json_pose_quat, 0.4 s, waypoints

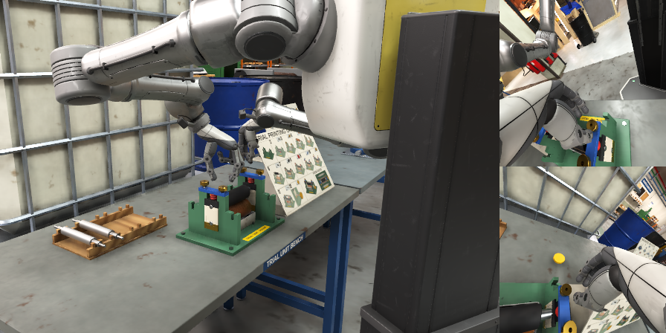R 674 -23 206, 0 0 -100, 100 -2 0, 20, tips 16 33 134, 26 69 136, 7 69 135, -11 43 71. L 510 134 207, 0 0 -100, 36 93 0, 33, tips 15 -26 134, 26 -75 135, 7 -75 135, -11 -44 71. Base. Camera -534 568 539, 86 -43 -26, -44 -90 2
{"right": {"position": [0.674, -0.023, 0.206], "rotation": [0.000, -0.713, -0.701, 0.000], "gripper": 0.020, "thumb": [0.016, 0.033, 0.134], "index": [0.026, 0.069, 0.136], "middle": [0.007, 0.069, 0.135], "ring": [-0.011, 0.043, 0.071]}, "left": {"position": [0.510, 0.134, 0.207], "rotation": [0.001, 0.183, 0.983, -0.002], "gripper": 0.033, "thumb": [0.015, -0.026, 0.134], "index": [0.026, -0.075, 0.135], "middle": [0.007, -0.075, 0.135], "ring": [-0.011, -0.044, 0.071]}, "base": [0.000, 0.000, 0.000]}

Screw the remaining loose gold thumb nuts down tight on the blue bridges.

{"right": {"rotation": [0.000, -0.714, -0.701, -0.001], "thumb": [0.015, 0.033, 0.134], "middle": [0.007, 0.068, 0.135]}, "left": {"position": [0.509, 0.132, 0.208], "ring": [-0.011, -0.044, 0.070]}, "base": [0.000, 0.000, 0.001]}
